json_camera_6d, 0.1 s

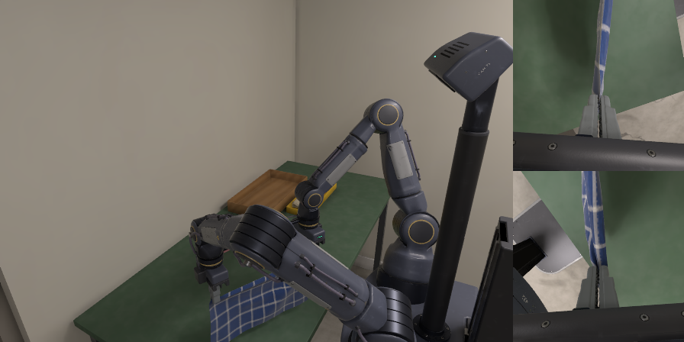R 162 275 1144, 3 92 40, -52 -33 79, 2. L -115 351 992, 4 91 40, 52 33 -79, 2. Base. Camera 922, -4 -92 -40
{"right": {"position": [0.162, 0.275, 1.144], "rotation": [-0.854, 0.229, -0.466, -0.519, -0.325, 0.791], "gripper": 0.002}, "left": {"position": [-0.115, 0.351, 0.992], "rotation": [0.854, -0.240, 0.461, 0.519, 0.328, -0.789], "gripper": 0.002}, "base": [0.000, 0.000, 0.000]}

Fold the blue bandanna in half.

{"right": {"position": [0.158, 0.284, 1.160], "rotation": [-0.854, 0.232, -0.465, -0.519, -0.332, 0.788], "gripper": 0.005}, "left": {"position": [-0.122, 0.362, 1.007], "rotation": [0.853, -0.236, 0.466, 0.521, 0.327, -0.788], "gripper": 0.005}, "base": [0.000, 0.000, 0.000]}
